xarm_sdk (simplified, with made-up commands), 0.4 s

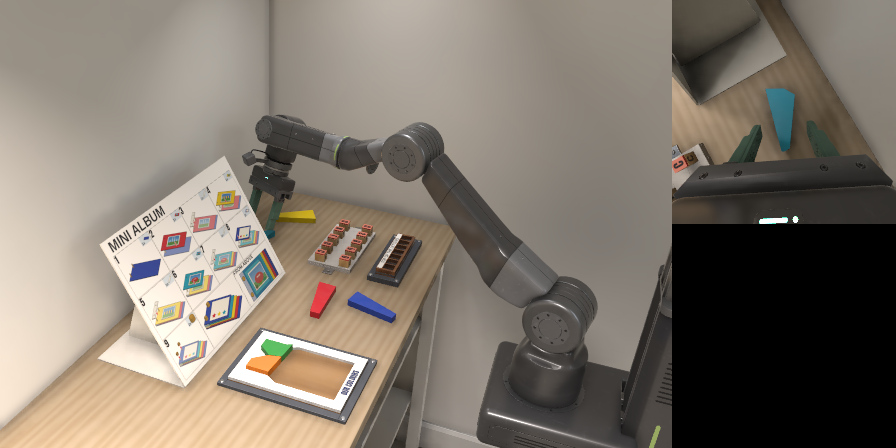R 780 -150 57, 16 33 -93, 90 -44 0, 64. Base. Camera 111 1247 906, 28 -83 -48, -94 -35 5
arm.set_servo_cartesian([780.4, -150.2, 57.2, -179.9, -21.5, 63.7])
arm.set_gripper_position(493)
base.move(0.0, 0.0, 0.0)

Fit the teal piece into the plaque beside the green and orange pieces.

arm.set_servo_cartesian([780.6, -148.8, 54.6, -180.2, -21.7, 63.6])
base.move(0.0, 0.1, 0.0)
